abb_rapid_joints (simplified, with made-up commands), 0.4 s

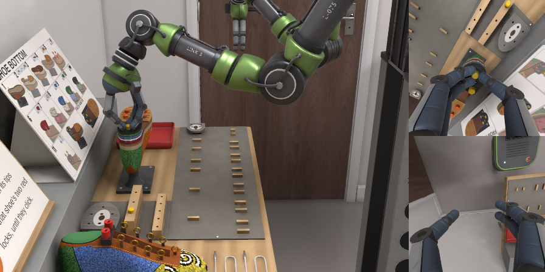R joints 42 -5 132 -30 -98 -142, 306 -491 242, 0 0 -100, 3 100 0, 65, tips 0 -41 145, 12 41 147, -12 40 147. L joints -18 22 90 -27 -85 -136, 616 90 198, -3 -2 -100, 87 49 -4, 4, tips 0 11 145, 12 -11 146, -12 -9 147. Torso joints 780. Base. Camera 424 1307 710, 0 -91 -41, -100 0 -1
T_ROB_R: MoveAbsJ [41.6,-5.1,132.1,-29.6,-97.7,-141.8], v10, fine, tool0;
T_ROB_R: g_MoveTo 64.8;
T_ROB_R: Set_thumb [0.0,-41.3,145.3];
T_ROB_R: Set_index [11.5,40.7,146.8];
T_ROB_R: Set_middle [-11.5,40.5,147.0];
T_ROB_L: MoveAbsJ [-18.3,21.5,90.3,-26.9,-84.8,-136.1], v10, fine, tool0;
T_ROB_L: g_MoveTo 3.9;
T_ROB_L: Set_thumb [0.0,11.1,144.8];
T_ROB_L: Set_index [11.5,-10.7,145.9];
T_ROB_L: Set_middle [-11.5,-9.2,146.6];
Set_torso [780.0];
Set_base [0.0,0.0,0.0];

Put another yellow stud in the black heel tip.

T_ROB_R: Set_thumb [0.0,-41.4,145.3];
T_ROB_R: Set_index [11.5,40.0,146.5];
T_ROB_R: Set_middle [-11.5,40.8,147.0];
T_ROB_L: MoveAbsJ [-18.3,21.6,90.3,-27.0,-84.8,-136.2], v10, fine, tool0;
T_ROB_L: g_MoveTo 16.3;
T_ROB_L: Set_thumb [0.0,17.3,146.0];
T_ROB_L: Set_index [11.5,-15.3,146.9];
T_ROB_L: Set_middle [-11.5,-16.0,146.9];
Set_base [-0.1,0.0,0.0];
